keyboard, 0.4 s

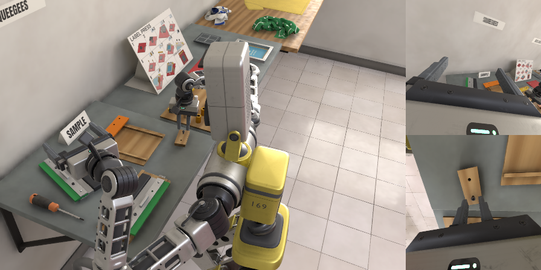R -27 959 1222, 0 100 -1, -99 0 15, 24. L -284 603 706, -68 7 73, 73 -2 69, 110. Base. Camera 1861, 3 63 77, 100 -5 0

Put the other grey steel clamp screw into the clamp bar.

R> f16
